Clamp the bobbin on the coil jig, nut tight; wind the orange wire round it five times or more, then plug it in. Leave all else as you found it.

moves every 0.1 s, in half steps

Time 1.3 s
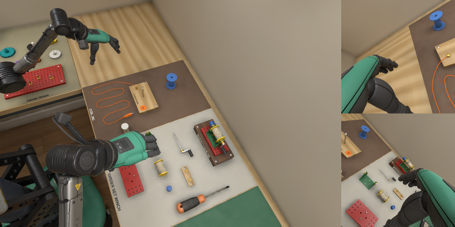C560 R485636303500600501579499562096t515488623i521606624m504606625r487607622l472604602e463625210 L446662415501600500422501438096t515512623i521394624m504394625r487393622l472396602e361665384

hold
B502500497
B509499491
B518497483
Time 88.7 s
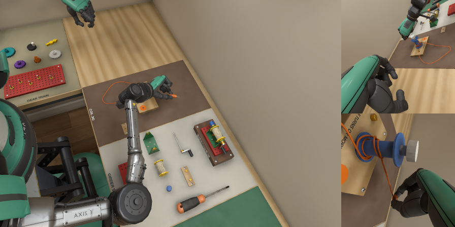C560 R513677384575567499501501600000t516540624i516559625m507545563r490543556l478542551e486645273 L427650442523597488414526544014t518473606i517433607m506456574r490460566l478460559e329616414

R485500610501498501500e478474605
R462498604502500496500e464484601
R434498591500498492500e461484591
R415494576501498489500e460478578
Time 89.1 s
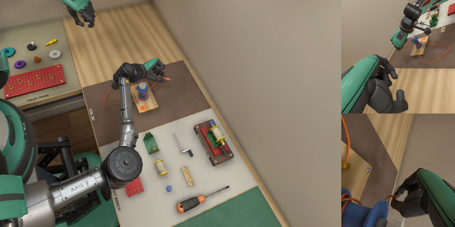C560 R504677404577564500500501600000t516539624i516559625m507545563r490543556l478542551e479641294 L427650442523597488414526544014t518473606i517433607m506456574r490460566l478460559e329616414

R402494553501500486500e458490561
R392494529501500483500e461504543
R388496501500498482500e467522524
R392494475500498479500
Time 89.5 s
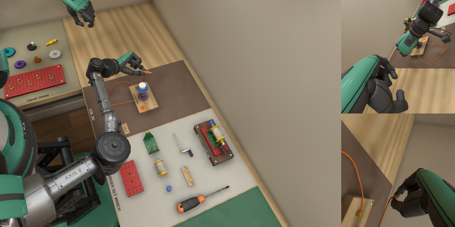C560 R481676408584554500500500600000t516539624i516559625m507545563r490543556l478542551e471641304 L427650442523597488414526544014t518473606i517433607m506456574r490460566l478460559e329616414

R404496449500500479500e485536489
R418494429500500482500e489546472
R439496410499500484500e496560450
R460496399499502487500e498566432
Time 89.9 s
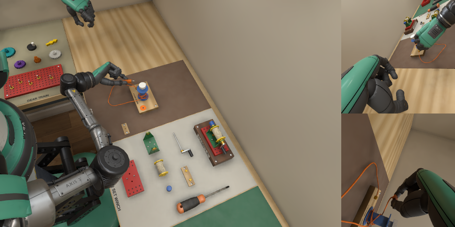C560 R465675391590543502499499600000t516540624i516559625m507545563r490543556l478542551e469651298 L427650442523597488414526544014t518473606i517433607m506456574r490460566l478460559e329616414

R489500392e514550420
R515500390
R543502398498502504500
R566502409498502510500
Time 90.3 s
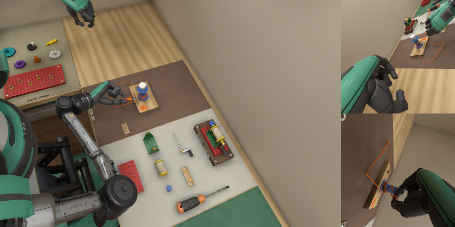C560 R471675369590544501499499600000t516540624i516559625m507545563r490543556l478542551e475658279 L427650442523597488414526544014t518473606i517433607m506456574r490460566l478460559e329616414

R585504427498502515500e544480396
R598504447498502518500e538470407
R608504476499502520500e529466431
R610504501500500518500e524468457
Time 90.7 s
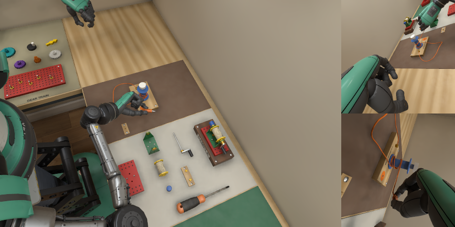C560 R492676361583556500500500600000t516540624i516559625m507545563r490543556l478542551e483652260 L427650442523597488414526544014t518473606i517433607m506456574r490460566l478460559e328616414

R606504529500500518500e519472491
R598502552501500516500e514478525
R578500575501500513500e508482557
R558502583501500510500e500486572
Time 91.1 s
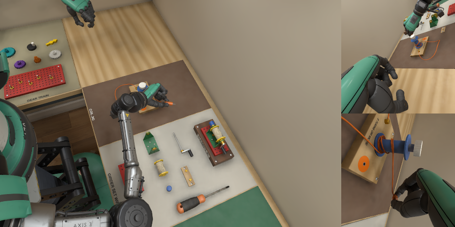C560 R511677374576565499500500600000t516540624i516559625m507545563r490543556l478542551e486647264 L427650442523597488414526544014t518473606i517433607m506456574r490460566l478460559e329616414

R532500557
R509500522501498501500
hold
hold
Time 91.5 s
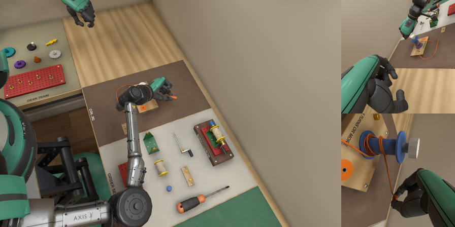C560 R513677379575566500500500600000t516540624i516559625m507545563r490543556l478542551e486646270 L427650442523597488414526544014t518473606i517433607m506456574r490460566l478460559e329616414

hold
R500500548501500501500
R498500593
R480498609
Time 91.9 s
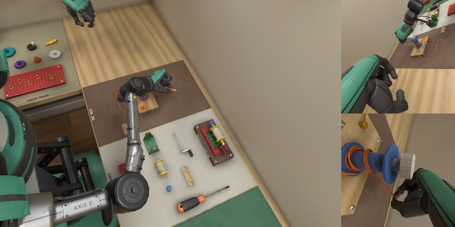C560 R513678391575567500500500600000t516540624i516559625m507545563r490543556l478541551e483645280 L427650442523597488414526544014t518473606i517433607m506456574r490460566l478460559e328616414

R457496602500500497500
R433494587500498492500e464478589
R412494570501498489500e470464575
R398494545501500486500e468476558
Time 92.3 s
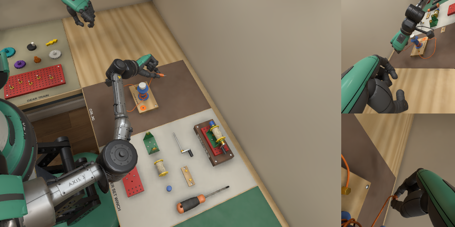C560 R497677408578562500500500600000t515539624i516559625m507545563r490543556l478541551e475641299 L427650442523597488414526544014t518473606i517433607m506456574r490460566l478460559e329616414

R393494521501500483500e467498541
R390494494500500482500
R394494468498500480500
R407494444498500480500e487542485
